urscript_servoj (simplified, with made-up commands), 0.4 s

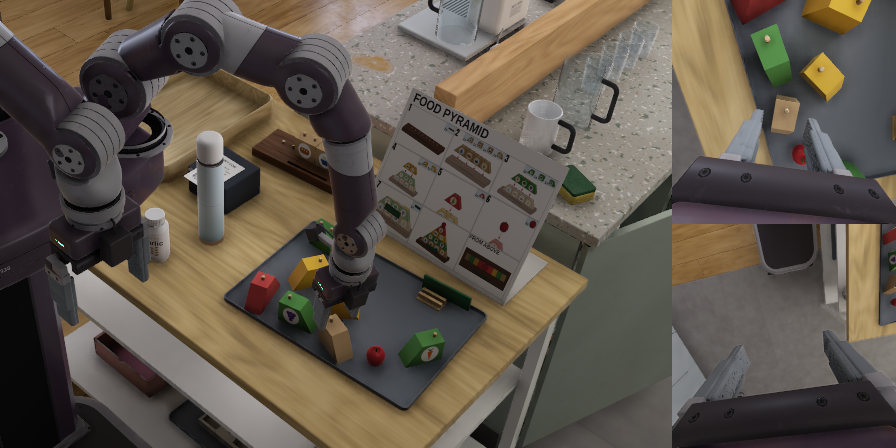R joints -22 -4 21 110 0 54 22, 342 -72 432, 0 0 -100, 0 100 0, 94. L joints 25 51 35 82 -19 20 -24, 362 360 83, -17 5 -99, 30 95 -1, 52. Torso joints 771. Base. Camera 1056 -531 1284, -47 59 -66, 74 67 7
right: servoj([-0.3926, -0.0783, 0.3685, 1.9171, -0.0007, 0.9352, 0.3926])
right: rq_move(0)
left: servoj([0.4425, 0.8982, 0.6120, 1.4250, -0.3326, 0.3537, -0.4244])
left: rq_move(115)
set_torso([0.771])
set_base([0.000, 0.000, 0.0000])

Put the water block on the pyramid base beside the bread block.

right: servoj([-0.3920, -0.0767, 0.3685, 1.9157, -0.0005, 0.9354, 0.3920])
left: servoj([0.4452, 0.9912, 0.6135, 1.3502, -0.3521, 0.3356, -0.4066])
set_base([0.000, 0.000, -0.0001])
